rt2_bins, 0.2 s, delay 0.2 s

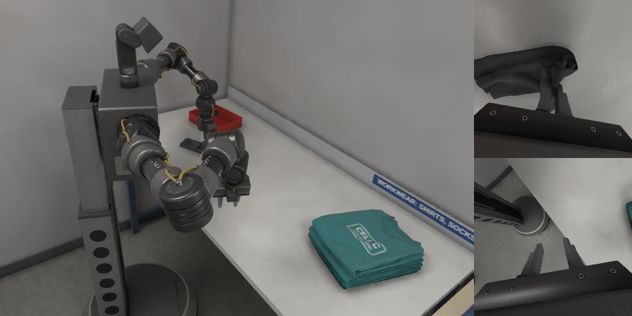R 330 -340 271, 1 34 -94, 100 -5 0, 39. L 389 399 65, 4 -9 -100, 43 -90 10, 9. Base. Camera 99 -1268 1046, 22 82 -53, 97 -23 6

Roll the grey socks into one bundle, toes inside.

0 128 128 128 128 128 128 164 122 137 128 106 115 140 244 128 128 128
